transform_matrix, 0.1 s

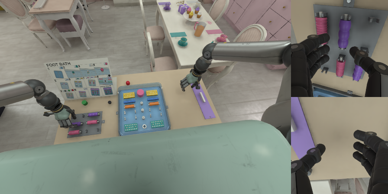R 512 -376 119, 0 0 -100, 0 100 0, 53, tips 0 -36 145, 23 34 147, 0 34 147, -23 34 147. L 363 449 82, -22 -1 -97, 97 -1 -22, 37, tips 0 28 145, 23 -26 147, 0 -26 147, -23 -27 147. Base. Camera 119 -7 783, 46 -6 -88, -12 -99 0
right matrix: -1.000 -0.002 -0.001 0.512 -0.002 1.000 0.004 -0.376 0.001 0.004 -1.000 0.119; gripper: 0.053; thumb: 0.000 -0.036 0.145; index: 0.023 0.034 0.147; middle: 0.000 0.034 0.147; ring: -0.023 0.034 0.147
left matrix: 0.006 0.974 -0.225 0.363 1.000 -0.007 -0.005 0.449 -0.007 -0.225 -0.974 0.082; gripper: 0.037; thumb: 0.000 0.028 0.145; index: 0.023 -0.026 0.147; middle: 0.000 -0.026 0.147; ring: -0.023 -0.027 0.147
base: 0.000 0.000 0.000

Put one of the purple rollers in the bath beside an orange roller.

right matrix: -1.000 -0.001 0.001 0.512 -0.001 1.000 0.005 -0.376 -0.001 0.005 -1.000 0.120; gripper: 0.052; ring: -0.023 0.033 0.147
left matrix: 0.007 0.975 -0.224 0.360 1.000 -0.007 -0.001 0.464 -0.003 -0.224 -0.975 0.069; gripper: 0.038; thumb: 0.000 0.029 0.145
